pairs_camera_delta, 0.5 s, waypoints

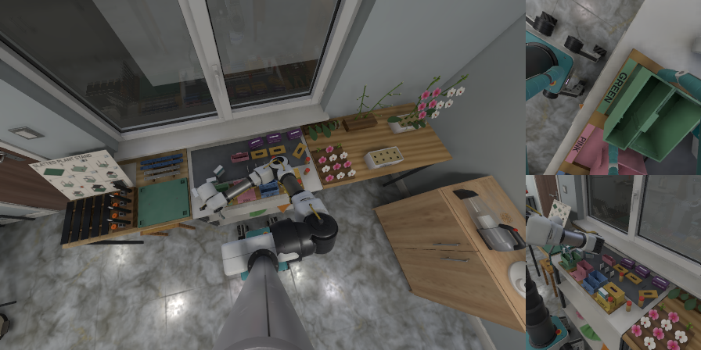R -260 184 1097, 0 35 94, -24 -91 34, 145, tips 0 -84 199, 66 38 199, -66 38 199. Base. Camera 1929, 0 -36 -93

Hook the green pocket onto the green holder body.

position x=+0 y=+5 z=+13 rotation rx=+0.0 ry=+0.1 rz=-0.1 grip=-15 index index_x=-16 index_y=-2 index_z=+2 middle middle_x=+16 middle_y=-2 middle_z=+2 | base forward=+0 left=+0 turn_left=+0.0
